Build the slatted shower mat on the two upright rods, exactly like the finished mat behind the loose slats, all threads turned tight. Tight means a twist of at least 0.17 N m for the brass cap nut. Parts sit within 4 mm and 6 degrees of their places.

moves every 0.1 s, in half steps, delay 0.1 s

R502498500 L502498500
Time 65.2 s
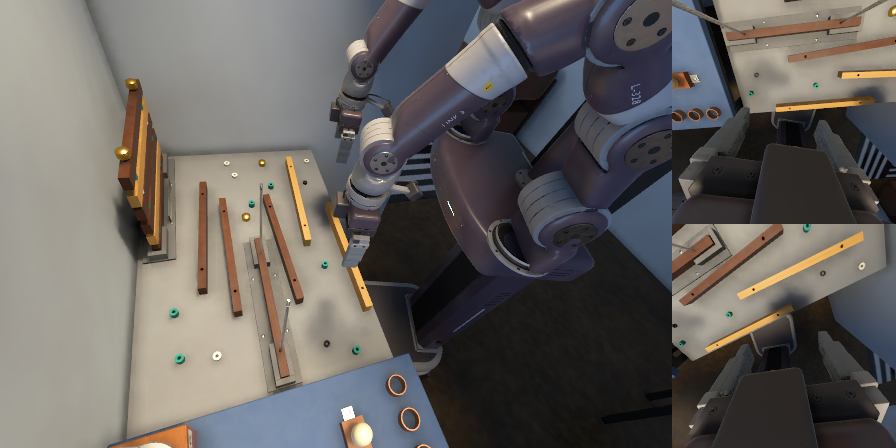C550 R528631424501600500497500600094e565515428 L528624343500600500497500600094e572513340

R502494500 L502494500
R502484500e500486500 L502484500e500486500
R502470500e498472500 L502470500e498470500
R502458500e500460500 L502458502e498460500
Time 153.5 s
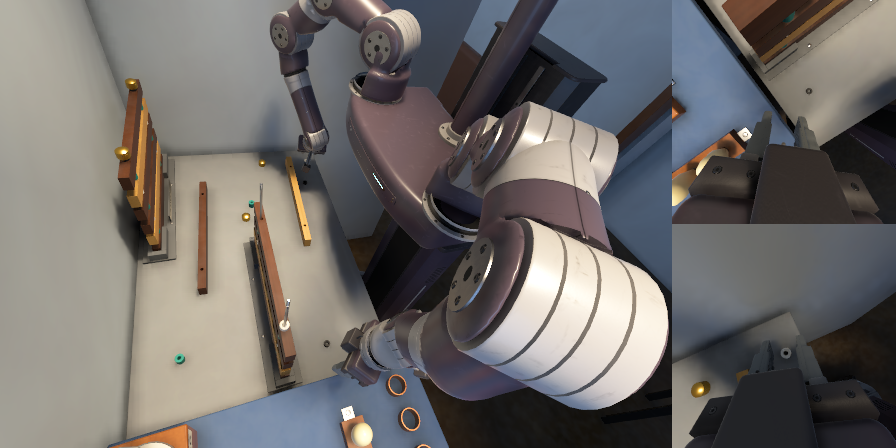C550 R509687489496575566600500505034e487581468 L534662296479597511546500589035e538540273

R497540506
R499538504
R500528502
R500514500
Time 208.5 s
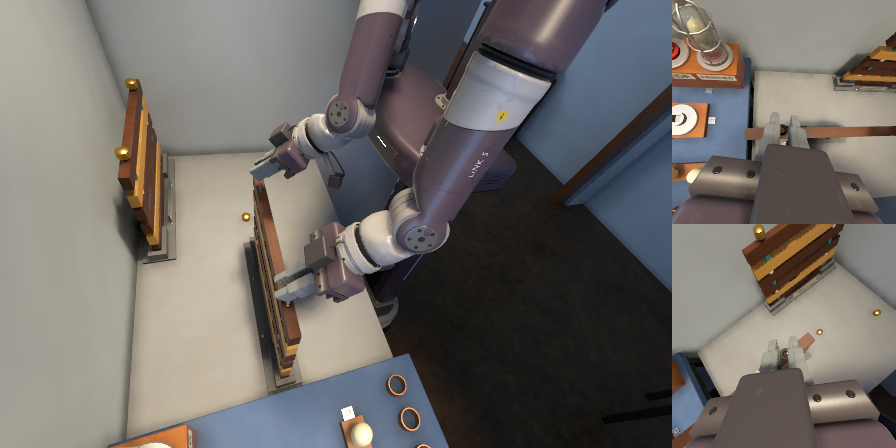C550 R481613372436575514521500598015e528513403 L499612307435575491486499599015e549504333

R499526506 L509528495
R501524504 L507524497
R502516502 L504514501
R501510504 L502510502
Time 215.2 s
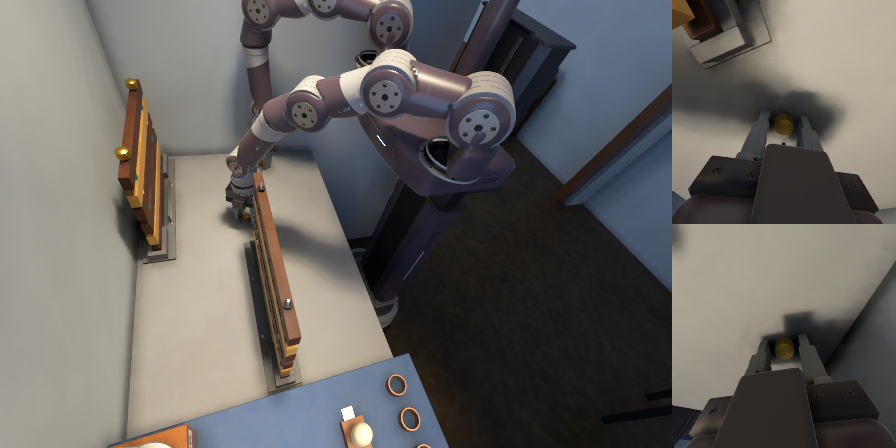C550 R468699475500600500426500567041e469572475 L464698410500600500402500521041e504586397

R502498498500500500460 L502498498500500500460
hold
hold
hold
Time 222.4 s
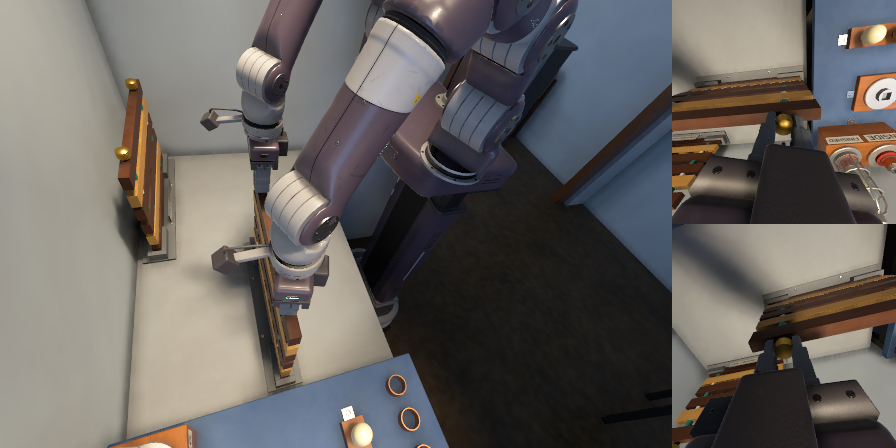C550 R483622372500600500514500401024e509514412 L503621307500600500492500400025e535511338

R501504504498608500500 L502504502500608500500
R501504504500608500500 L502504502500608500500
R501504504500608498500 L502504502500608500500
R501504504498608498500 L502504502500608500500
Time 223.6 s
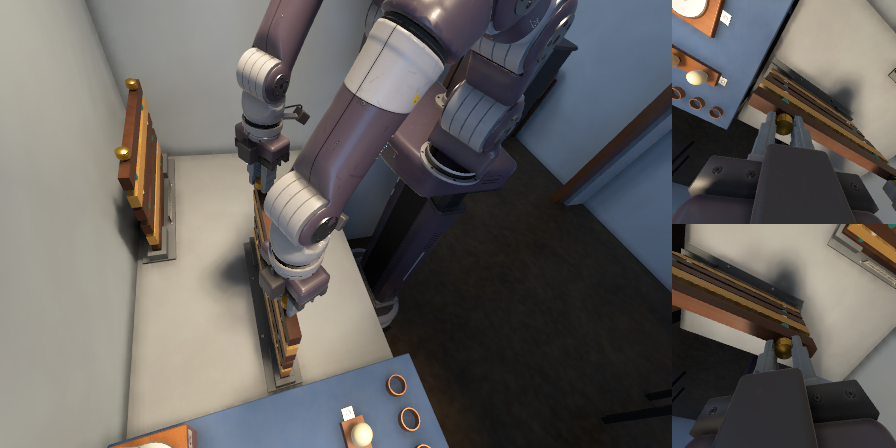C550 R483622372500600500426500568024e509514412 L502621307500600500443500582025e535511338

R501504504500608498500 L502504502500608500500
R503502505500608498500 L502504502500606500500
R503502505498608500500 L502504502500606500500
R501502504498606500500 L502504502500608500500
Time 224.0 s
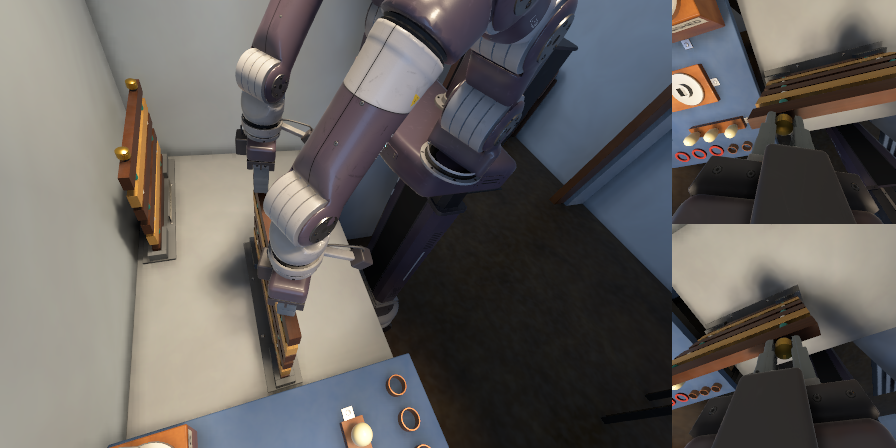C550 R483622372500600500500500600024e509515412 L502621307500600500521500598025e535511338

R501502504498606498500 L502504502500608500500
R501502504498608498500 L502504502500608500500
R501502504500608500500 L502504502500608500500
R501502504500608500500 L502504502500608500500
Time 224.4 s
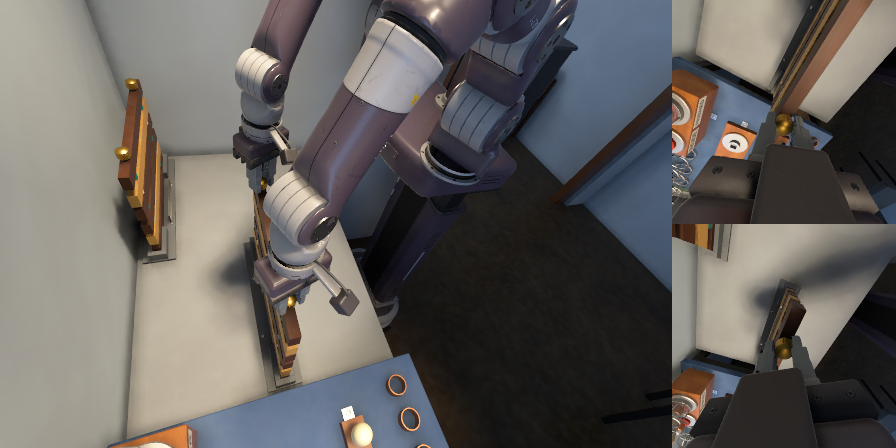C550 R483622372500600500573500569024e509515412 L502621307500600500586500551025e535511338

R501502504498608500500 L502504502500608502500
R501502504498608500500 L502504502500608500500
R501502504500608500500 L502504502500608500500
R501502504500584498500 L502504502500582500500
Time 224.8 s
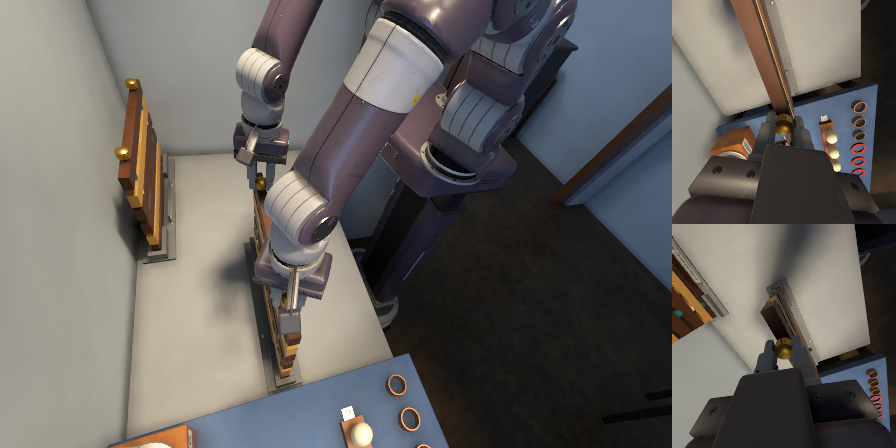C550 R483622372500600499600500494024e509515412 L502621307500600500596500472025e535511338

R503502505500540500500 L502504502500538500500
hold
Re493498493 L502504502500502500500
hold
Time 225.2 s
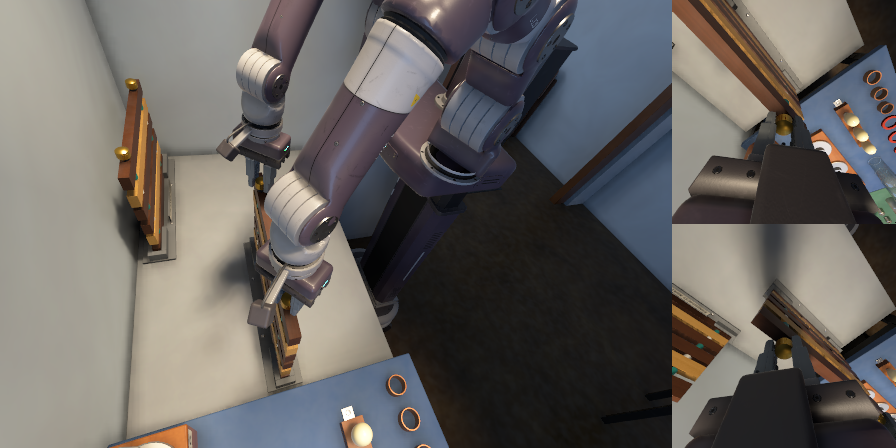C550 R483622372500600500594500467024e509515412 L502621307500600500585500447025e535511338

hold
hold
R501504504500500498510 L502504502500500500510
hold
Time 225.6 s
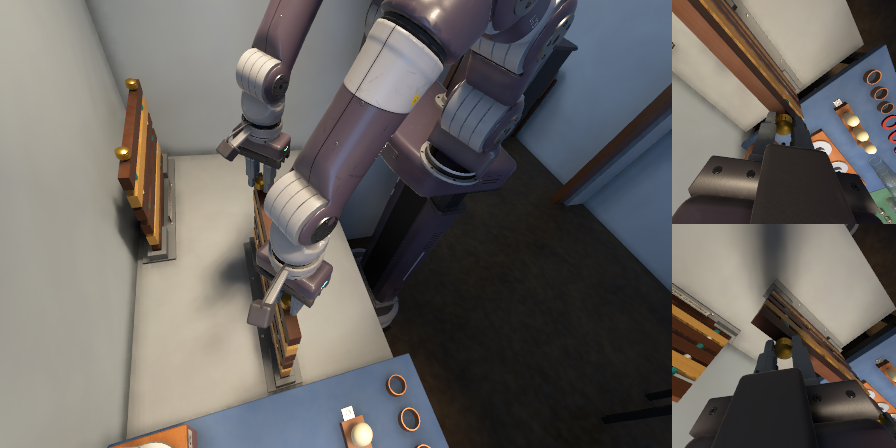C550 R483622372500600500594500467028e509515412 L502621307500600500585500447029e535511338

L502500502
hold
R503496505500476502500 L503496505500476500500
R503498505500434502500 L501496504500434500500
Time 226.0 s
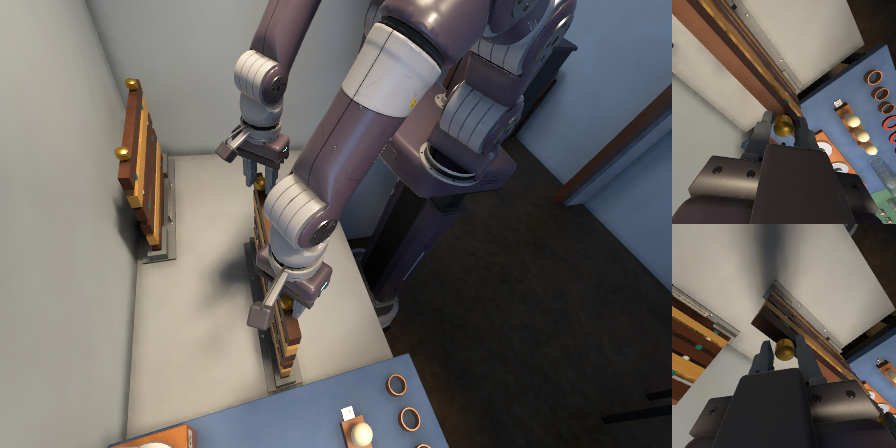C550 R483623372500600500595500469034e509515412 L502622307500600500586500450035e535511337

R502498502500404500500 L500498502500406500500
R502498502502396500500 L500498502500396500500
R502500502502396500500 L502498502498394500500
R502500502500394500500 L502498502498396500500
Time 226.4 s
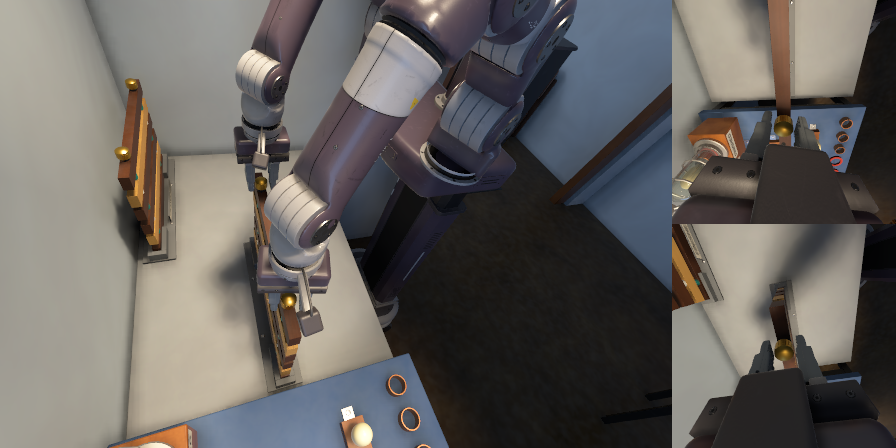C550 R483623372500600500588500548034e509515412 L502622307500600500596500528035e535511338

R501498504500394500500 L501498504500396500500
R501498504500396500500 L501498504500396500500
R502498502500396500500 L502498502500396500500
R502498502500396502500 L502498502500396500500
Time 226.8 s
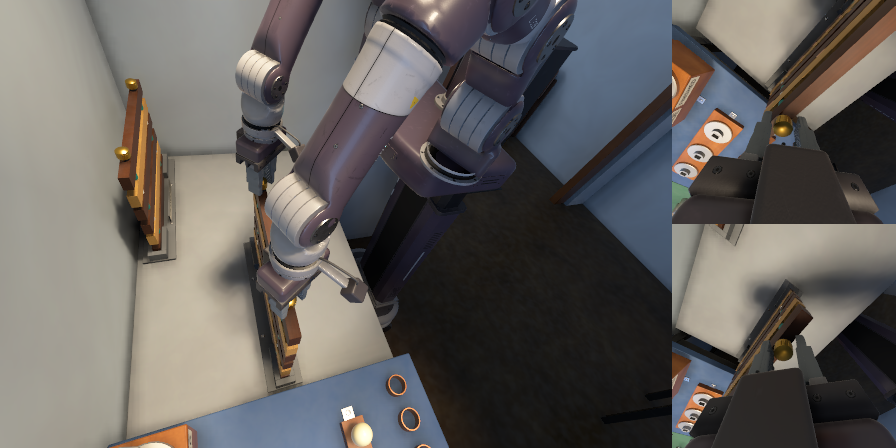C550 R483623373501600500535500594034e509515412 L502622307500600500555500584035e535511338

R502498502500394502500 L502498502500394500500
R501498504502394500500 L502498502500394500500
R501498504502396500500 L502498502500396500500
R502500502500396500500 L500498502500396500500
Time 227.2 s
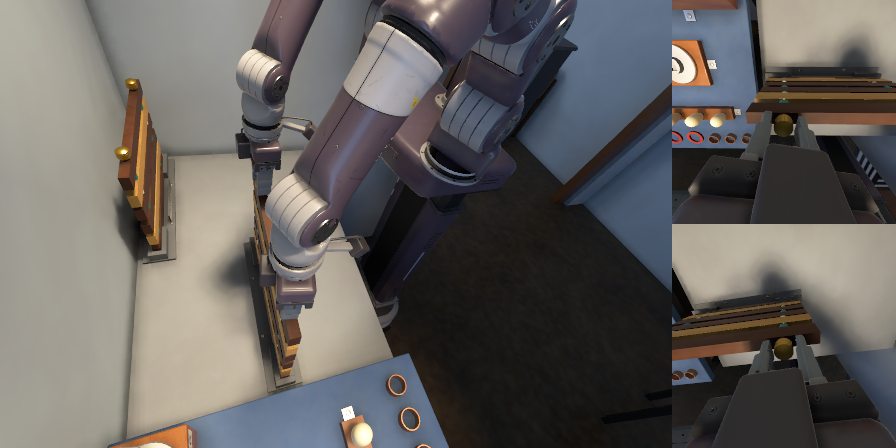C550 R483623373500600500456500590034e510515412 L503622307500600500477500597035e535511338

R502500502500396500500 L500498502500396500500
R501498504500394500500 L502498502500396500500
R501498504500394502500 L502498502500396500500
R500498502502396502500 L502498502500396500500
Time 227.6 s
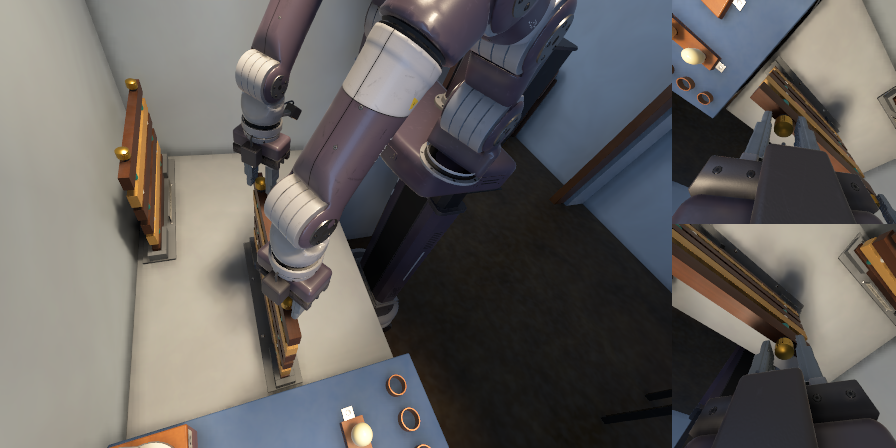C550 R483623373501600500405501530034e509515412 L502622307500600500414500551035e535511337

R500498502502396500500 L501498504500394500500
R502498502500394500500 L502498502500394500500
R502500502500394502500 L502498502500396500500
R502498502500396502500 L501498504500396500500
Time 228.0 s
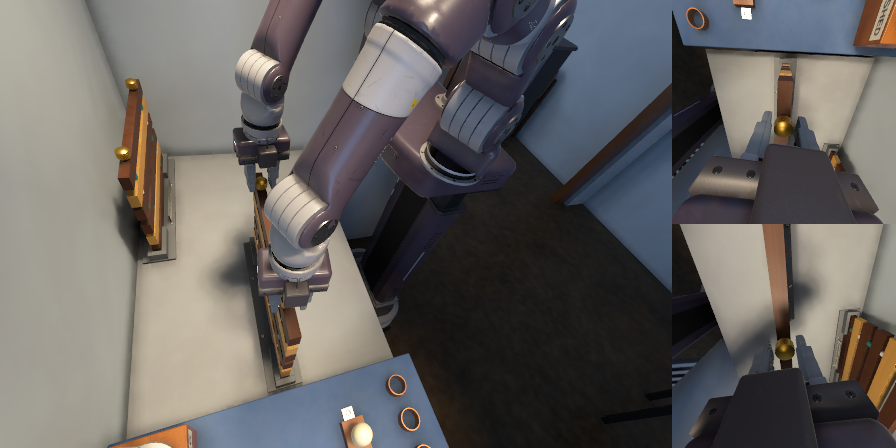C550 R483623373500600500418500443034e509515412 L502622307500600500407500463035e535512337

R502498502500396500500 L501498504500396500500
R500498502500396500500 L502498502500396500500
R500498502500396502500 L502498502500396500500
R502498502500394502500 L502498502498396500500
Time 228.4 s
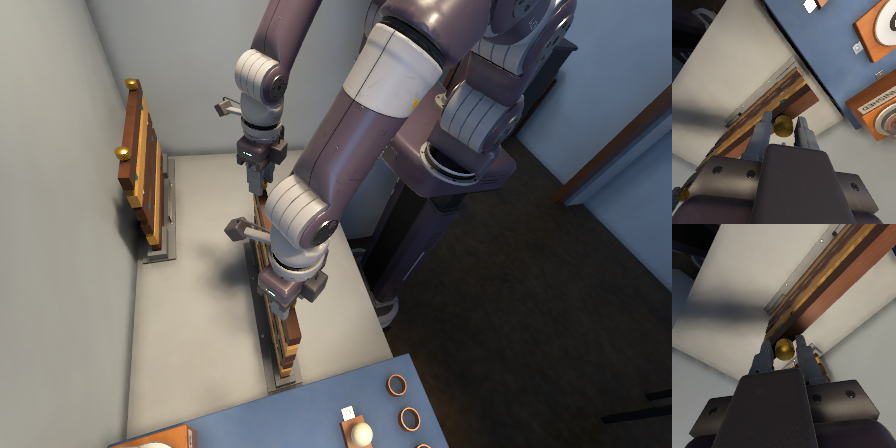C550 R483623372501600500475500403034e509515412 L502622307500600500453500412035e535512337

R502498502502418500500 L502496502498420500500
R501498504500462500500 L501496504500462500500
L502498502500490500500
hold
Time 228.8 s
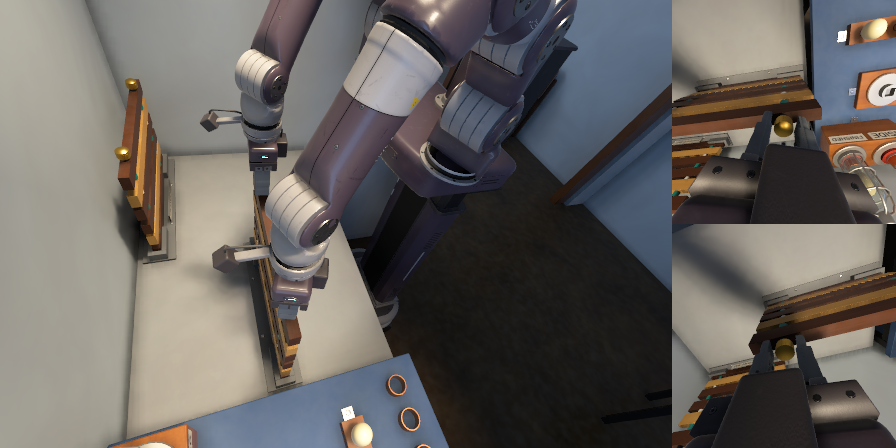C550 R483623373500600500522500402034e509515412 L502622307500600500498500400035e535511337

hold
R502498502500502500466 L501498504500500500466
hold
hold
hold
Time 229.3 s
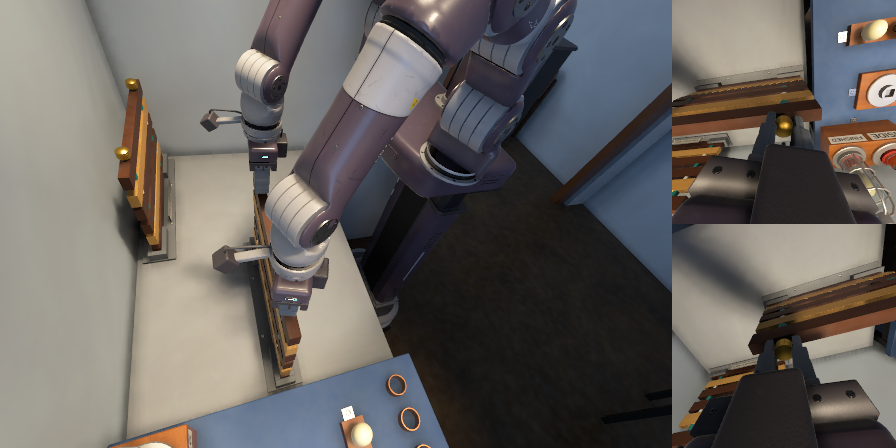C550 R483623372500600500521500402024e509515412 L503622307500600500499500400024e535511337

R501500504500524500500 L502498502500526500500
R501500504500566500500 L502498502500568500500
R501500504500596500500 L502498502500596500500
R501500504500604500500 L502498502500604500500
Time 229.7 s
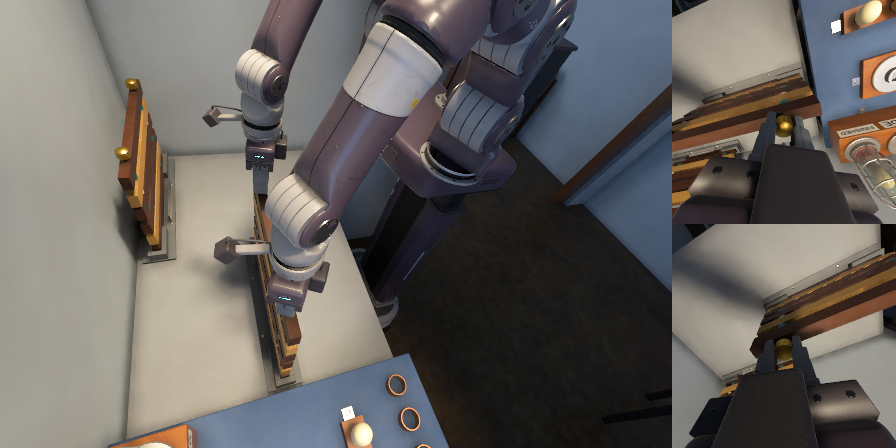C550 R483623372500600500498500400024e509515412 L503622307500600500474500403024e535511337

R501500504500604500500 L502498502500604500500
R501500504498606500500 L502498502500606500500
R501500504498606500500 L502498502500606500500
R501500504498606498500 L500498502500604500500
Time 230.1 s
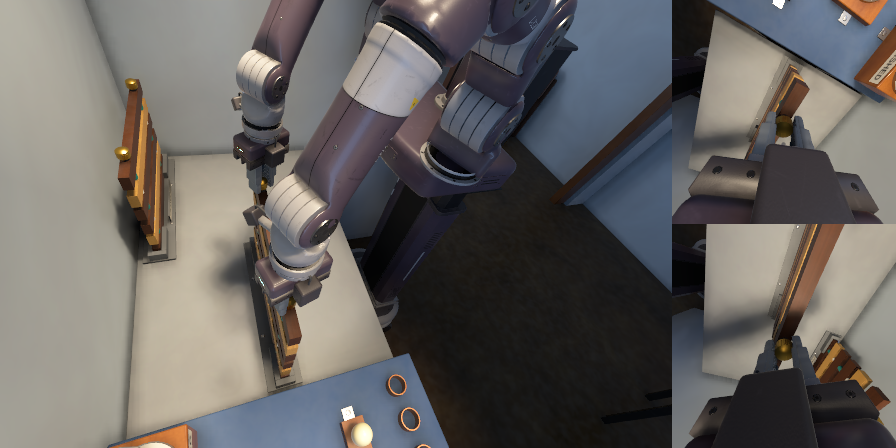C550 R483623373500600500419500441024e510515412 L503622307500600500408500461024e535511338

R501500504498604498500 L500498502500606500500
R501500504500604500500 L502498502500606500500
R501500504500606500500 L502498502500604500500
R501500504500606498500 L502498502502604500500
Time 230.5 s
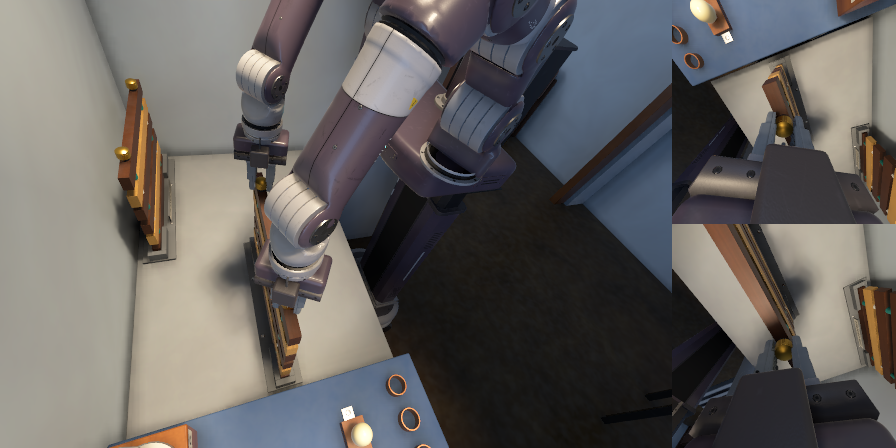C550 R483623372500600500400500507024e510515412 L502622307500600500405500531024e534511338

R501500504500606498500 L502498502500606500500
R501500504498606500500 L502498502500606500500
R501500504498604500500 L502498502500606500500
R502500502498604500500 L502498502500606500500
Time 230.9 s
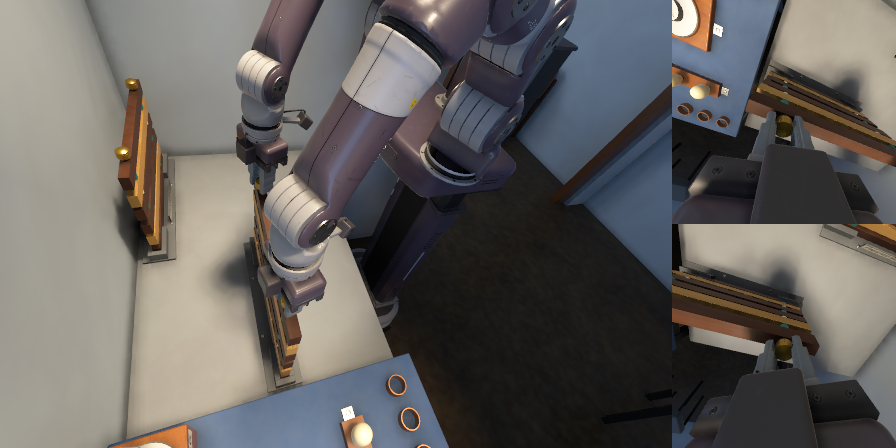C550 R483623373500600500437500578024e510515412 L502622307500600500457500590024e534512337

R502500502498606500500 L502498502500606500500
R502500502498606500500 L502498502500604500500
R502500502498604500500 L502498502500604500500
R502500502498604500500 L502498502500606500500
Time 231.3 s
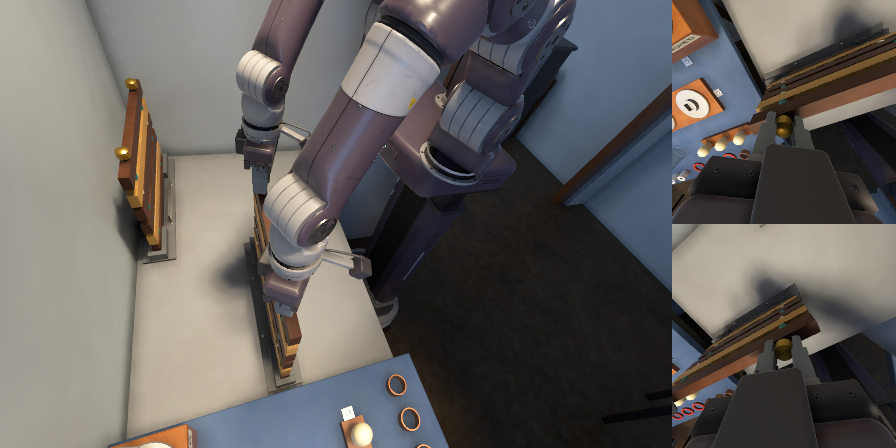C550 R483623373500600501513499599024e510516412 L502622307500600500536500593024e534512337

R502500502498606500500 L502498502502606500500
R502500502496606499500 L502498502502606500500
R502500502498606500500 L502498500500606500500
R502500502498606500500 L502498500500604500500
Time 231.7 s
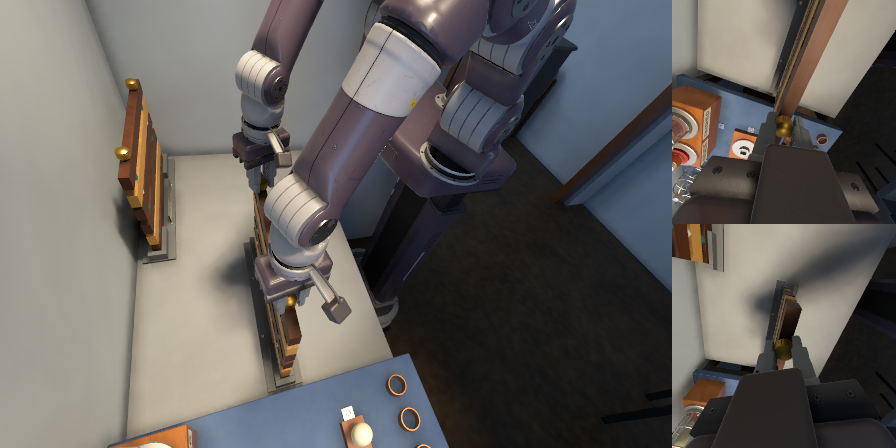C550 R483623372500600500581500559024e510516412 L502622307500600500592500538024e534512337

R502500502498604500500 L502498500500604502500
R502500502500604500500 L502498500500606502500
R502498502500582500500 L502498500500582500500
R502498502500538500500 L500498500500538500500
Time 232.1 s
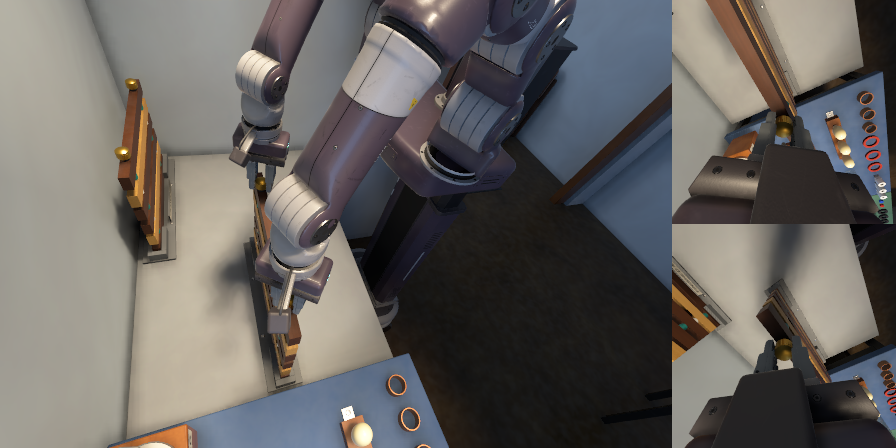C550 R483623372500600500598500482024e510516412 L503622307500600500591500459024e534512337

hold
hold
hold
R502498502500500500510 L502498502500500502510
hold
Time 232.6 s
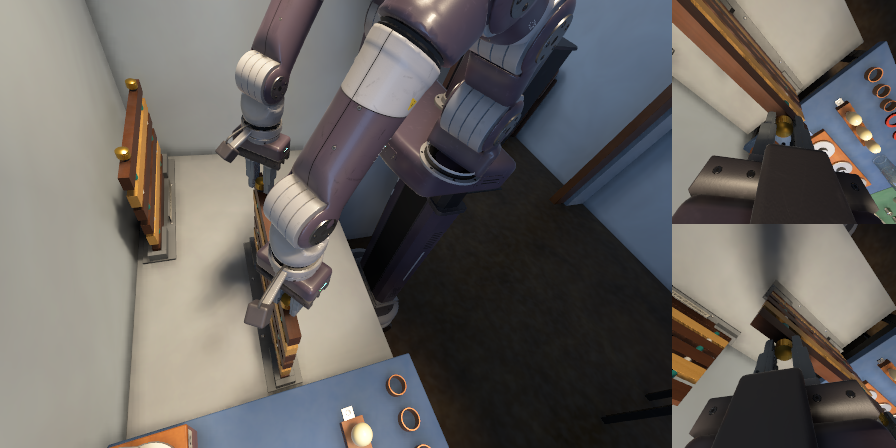C550 R483623372500600500594500466024e510516412 L502622307500600500583500444024e534512337

L502498502500498500500
hold
R501498504500492500500 L502496502500492500500
R501498504500454500500 L502496502500454500500
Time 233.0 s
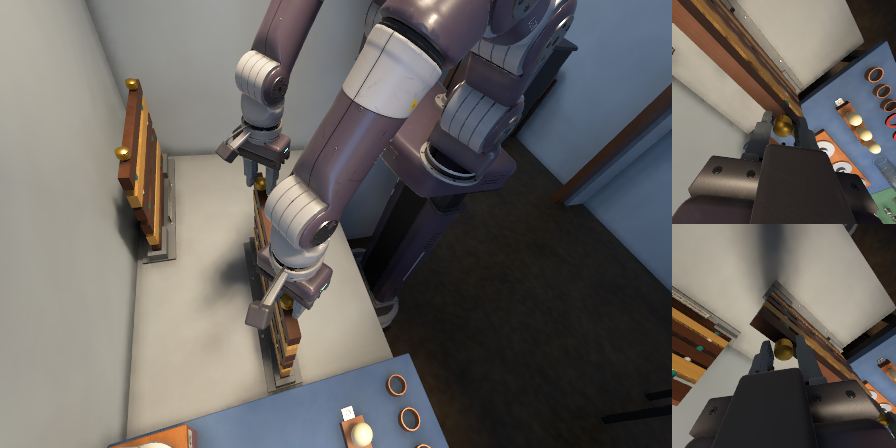C550 R483623372500600500594500466034e510516412 L503622307500600500583500444034e534512337

R502498502500416502500 L502498502498414500500
R502498502500398502500 L502498502498398500500
R502498502500394500500 L501498504500396500500
R502498502500396500500 L499498504500394500500
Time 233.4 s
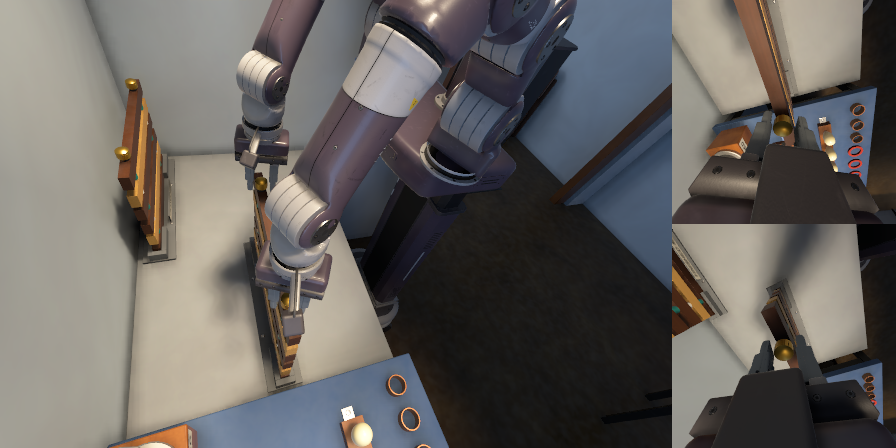C550 R483623373500600500598500519034e510516412 L503622307500600500600500496034e534511337

R502500502500396500500 L500498502500394500500
R502498502500394500500 L502498502500396500500
R502498502500394500500 L502498502500394500500
R501498504500396500500 L502498502500394500500
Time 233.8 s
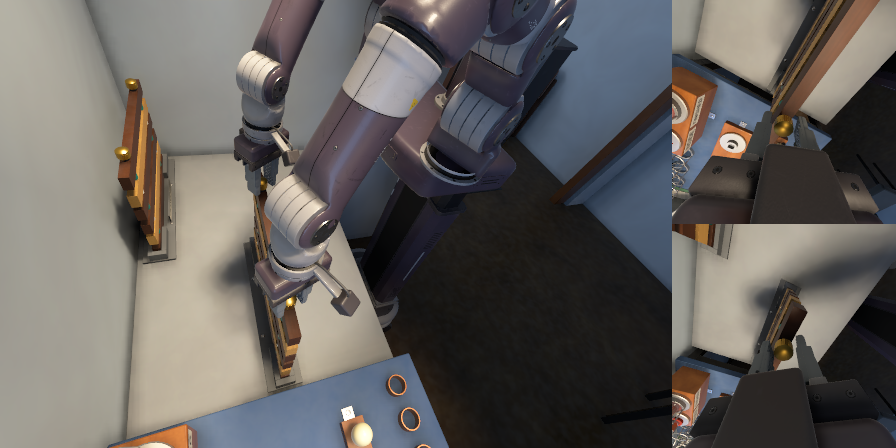C550 R483623372500600500554500584034e510516413 L502622307500600500572500569034e534512337

R499498504502396502500 L502498502500394500500
R500498502502394502500 L502498502500394498500
R502498502500394500500 L502498502500396498500
R501498504500396500500 L502498502500396500500
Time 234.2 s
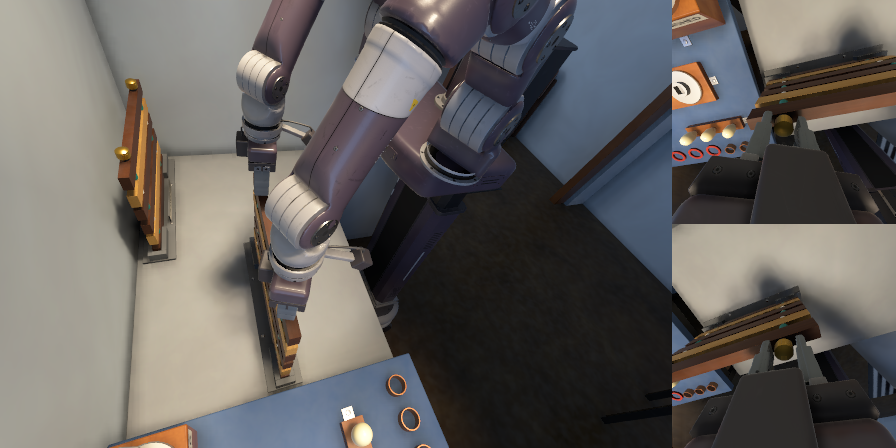C550 R483623372500600500466500594034e510516413 L502622307500600500488500599034e534512337

R501498504500396500500 L501498504500394500500
R502500502502394500500 L501496504500394500500
R502500502502394502500 L502496502500394500500
R501498504500396502500 L502498502500394500500
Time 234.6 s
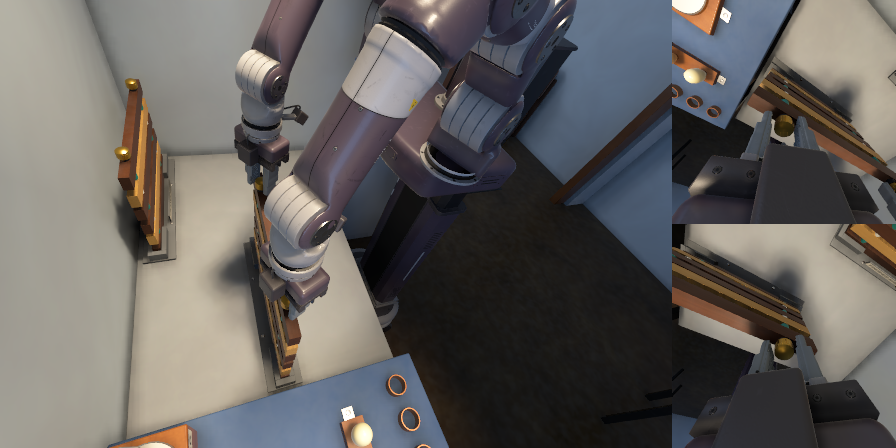C550 R483623373500600500413500549034e510516413 L502622307500600500426500568034e534512337

R501498504500396500500 L502498502500396500500
R502498502502394500500 L502498502498396500500
R500498502502394500500 L502498502498394500500
R500498502500394500500 L501498504500394500500
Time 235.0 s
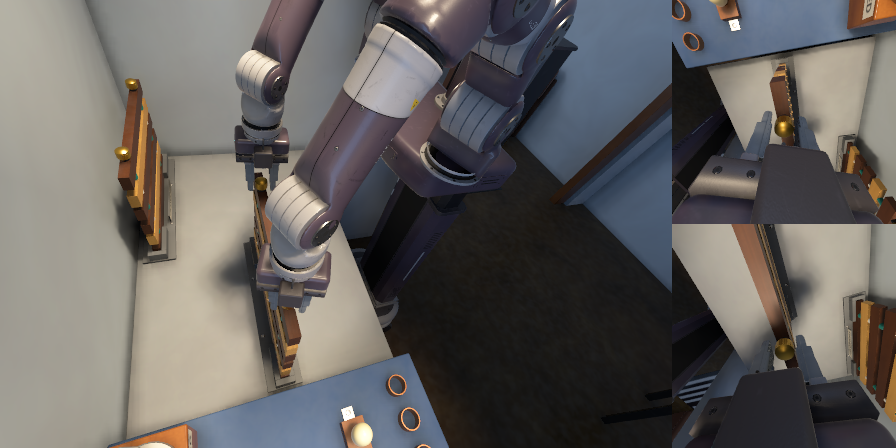C550 R483623373500600500404500470034e510516413 L503622307500600500400500493034e534511337

R502498502500396502500 L501498504500394500500
R502498502500396502500 L502498502500394500500
R502498502500394500500 L502498502500396500500
R502498502500394500500 L500498502500396500500
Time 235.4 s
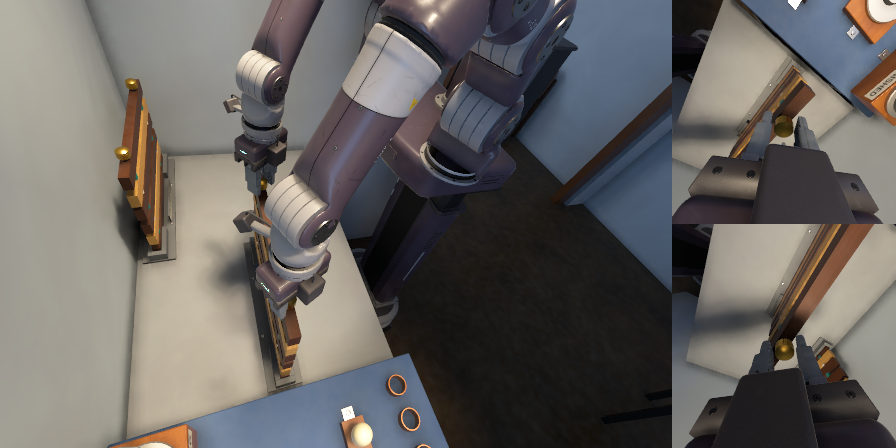C550 R483623373500600500456500410034e510516413 L503622307500600500437500422034e534512337

R502500502500402502500 L500498502500402500500
R502498502500440502500 L502496502498440500500
R502498502500480500500 L501496504498480500500
L501498504
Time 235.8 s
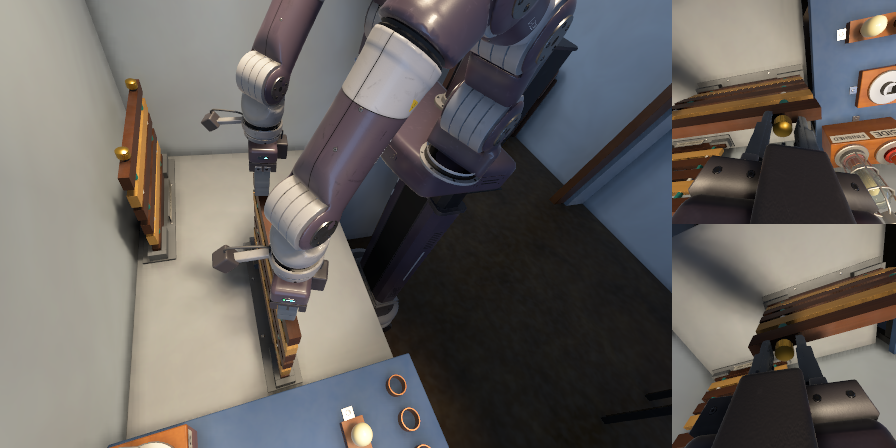C550 R483623372500600500521500402034e510516413 L502622307500600500498500400034e534511337

hold
R499498504500502500466 L502498502500500500466
hold
R502498502
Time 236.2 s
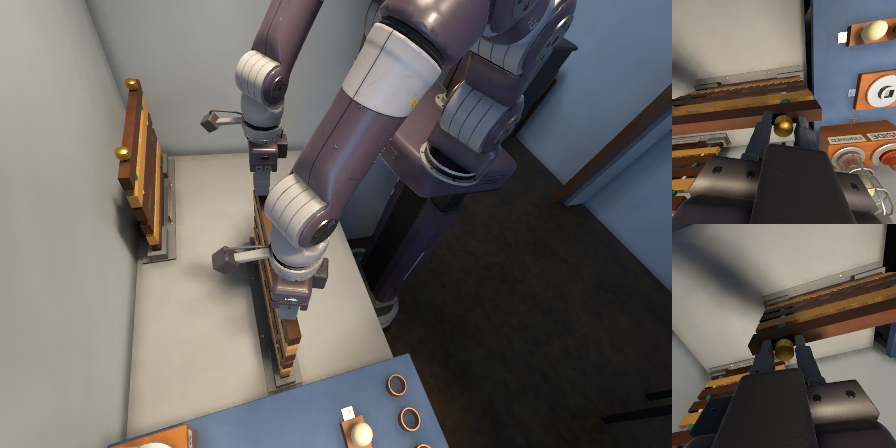C550 R483623372500600500522500402024e510516413 L502622307500600500500500400033e534511337

hold
R502498502500508500500 L502498502500508500500
R501498504500544500500 L502498502500546500500
R501498504500584500500 L502498502500586500500
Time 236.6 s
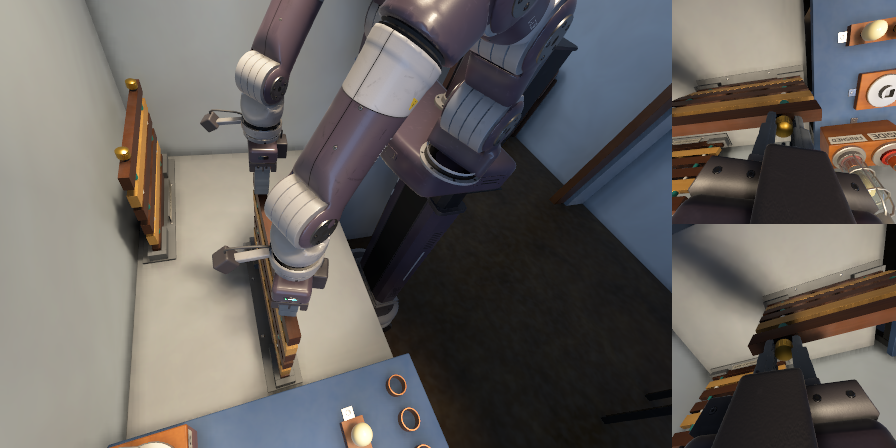C550 R483623372500600500514500401024e510516413 L503622307500600500492500400024e534511337

R501498504498602500500 L502498502500602500500
R501498504498606500500 L502498502500604500500
R501498504498606500500 L502498502500606500500
R501498504498604500500 L502498502500606500500
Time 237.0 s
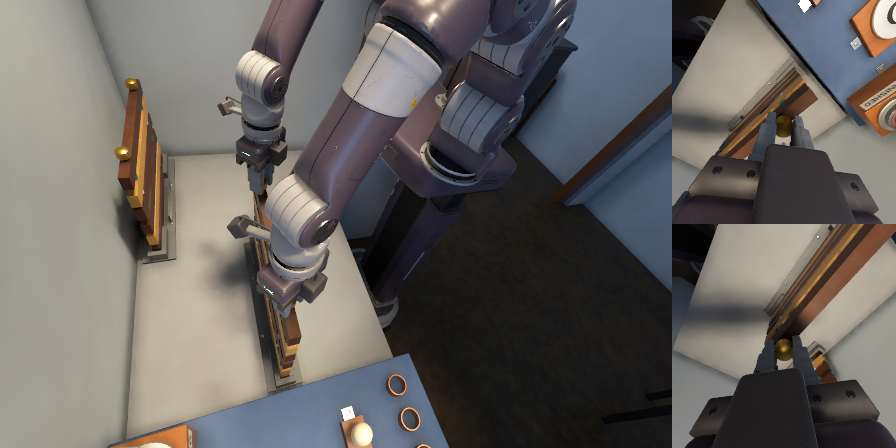C550 R483623373500600500449500414024e510516413 L503622307500600500432500427024e534511337

R501498504498604500500 L502498502500604500500
R501498504500606500500 L502498502502604500500
R501498504500606500500 L502498502502606500500
R501498504498606500500 L502498502500606500500
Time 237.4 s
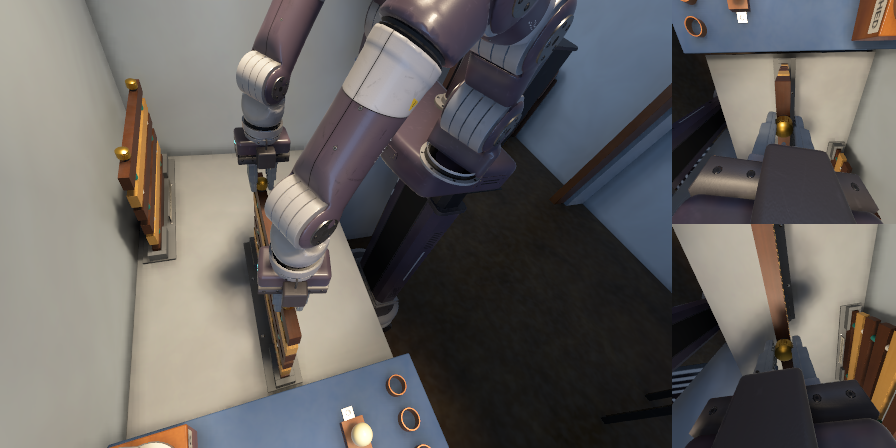C550 R483623373500600500401500487024e510516413 L502622307500600500400500510024e534512337

R502498502498606500500 L502498502500606500500
R502498502498604498500 L502498502500606500500
R502498502498604498500 L502498502500604502500
R502498502498606500500 L502498502500604502500
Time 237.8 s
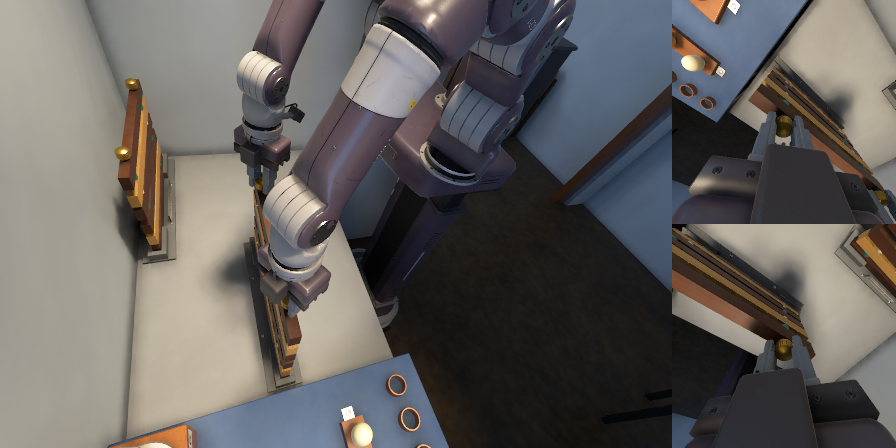C550 R483623373500600500416500555024e510516413 L502622307500600500431500573024e534512337

R502498502498606500500 L502498502500606500500
R502498502498604500500 L502498502500606500500
R502498502498604500500 L502498502500606500500
R502498502498606500500 L502498502500606500500
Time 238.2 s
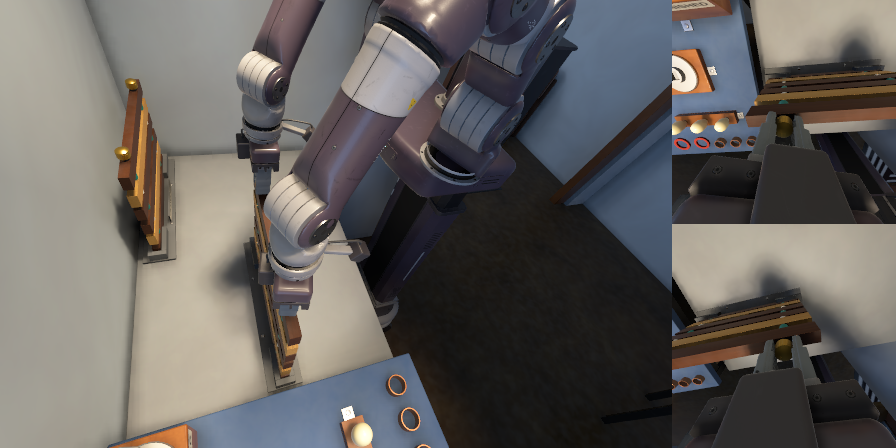C550 R483623373500600500482500598024e510516413 L502622307500600500505500600024e534512337

R502498502498606500500 L502498500500604500500
R502498502498606500500 L502498500500604500500
R502498502498606500500 L502498500500606500500
R502498502498604500500 L502498500500606500500
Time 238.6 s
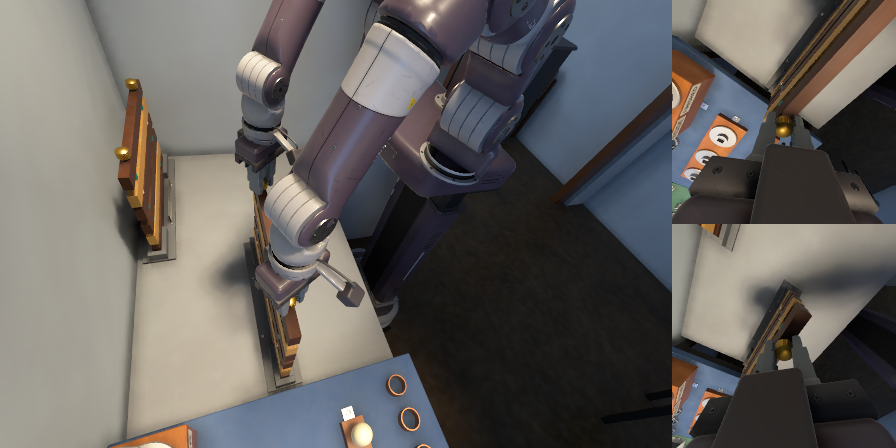C550 R483623373500600501568499574024e510517413 L502623308500600500582500557024e534512337

R502498502498604500500 L502498500500604500500
R502498502498606500500 L502498500500604500500
R502498502498606500500 L502498500500606500500
R502498502498598500500 L502498500500598500500
